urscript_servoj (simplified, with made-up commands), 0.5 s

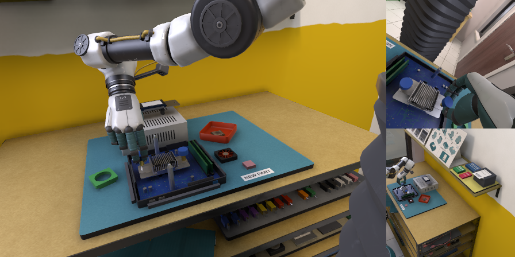R joints 52 14 34 37 -111 -127, 501 -298 81, 0 0 -100, -50 87 0, 17, tips 15 30 125, 25 62 126, 7 62 126, -10 43 56, -22 42 51. Torso joints 455. Base. Camera 233 118 356, 28 -86 -42, -96 -27 -7
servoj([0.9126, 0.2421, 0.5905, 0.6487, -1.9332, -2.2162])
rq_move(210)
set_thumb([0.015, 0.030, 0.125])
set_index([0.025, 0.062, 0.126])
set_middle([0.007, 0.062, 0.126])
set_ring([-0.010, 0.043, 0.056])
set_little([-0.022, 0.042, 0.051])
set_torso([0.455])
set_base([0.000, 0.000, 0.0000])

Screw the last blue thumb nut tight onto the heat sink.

servoj([0.9322, 0.2393, 0.5264, 0.6342, -1.8990, -2.2437])
rq_move(249)
set_thumb([0.017, 0.046, 0.120])
set_index([0.023, 0.052, 0.122])
set_middle([0.007, 0.057, 0.124])
set_ring([-0.010, 0.044, 0.055])
set_little([-0.021, 0.041, 0.051])
